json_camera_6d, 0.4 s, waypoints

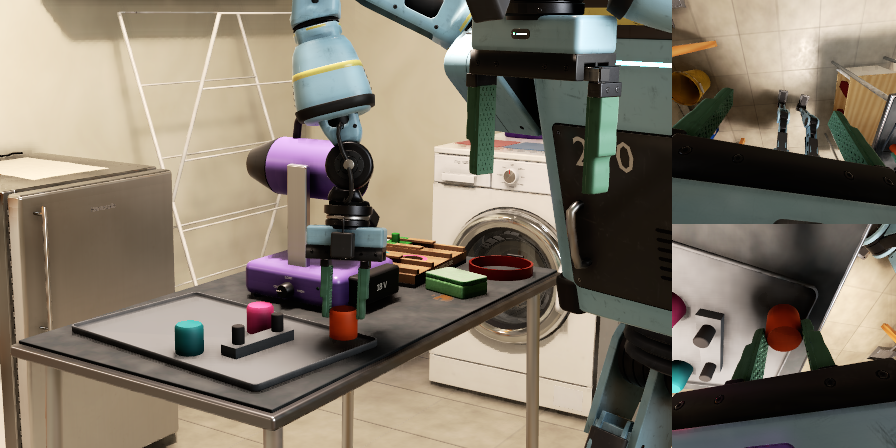R 11 124 1522, -4 100 2, 98 5 -17, 39. L 161 -45 847, -1 98 20, -61 -16 78, 110. Base. Camera 483, 0 -98 -20
{"right": {"position": [0.011, 0.124, 1.522], "rotation": [0.174, -0.013, 0.985, 0.984, 0.045, -0.173], "gripper": 0.039}, "left": {"position": [0.161, -0.045, 0.847], "rotation": [-0.792, 0.114, -0.600, -0.611, -0.160, 0.776], "gripper": 0.110}, "base": [0.000, 0.000, 0.000]}

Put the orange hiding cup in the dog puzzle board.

{"right": {"position": [0.037, 0.082, 1.541], "rotation": [0.208, 0.165, 0.964, 0.978, 0.001, -0.211], "gripper": 0.031}, "left": {"position": [0.161, -0.045, 0.847], "rotation": [-0.792, 0.114, -0.600, -0.611, -0.161, 0.775], "gripper": 0.110}, "base": [0.000, 0.000, 0.000]}
